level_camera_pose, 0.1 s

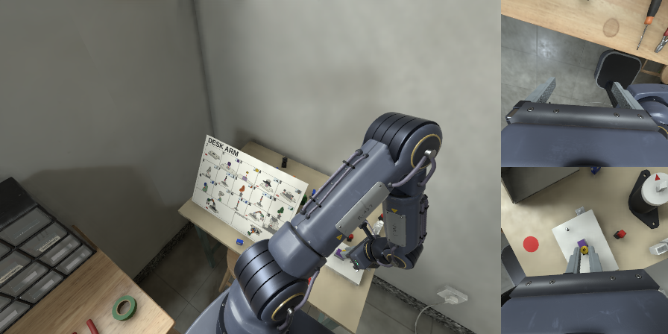R 320 755 304, -23 91 34, 82 0 57, 15. L -445 480 -347, 0 100 0, 41 0 91, 110. Base. Camera 826, 0 74 67, 100 0 0
R580689326477591534582500557015 L389620163500600500541500591110 B500500500

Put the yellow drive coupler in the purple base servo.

R580689326477591534582500557030
